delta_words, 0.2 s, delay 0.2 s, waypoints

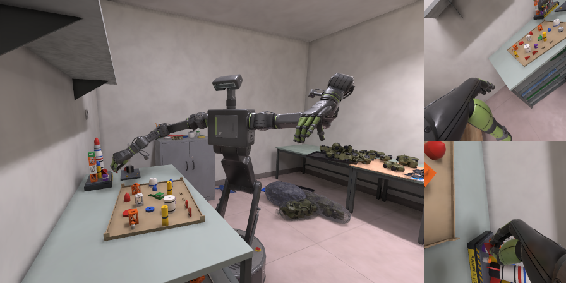R -586 342 1142, -54 79 29, -53 -6 -84, 0, tips 15 41 123, 23 54 125, 6 53 125, -10 43 56, -22 42 51. L 353 94 692, -1 100 0, 94 1 34, 96, tips 15 12 123, 21 -106 124, 4 -106 125, -13 -107 122, -28 -104 102. Base. Camera 459, 0 15 99, 100 0 0

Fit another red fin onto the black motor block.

R left 20 away 40 cw 17 open 1t507543471i496477487m497476484r500499500l501499501 L right 1 B500500500
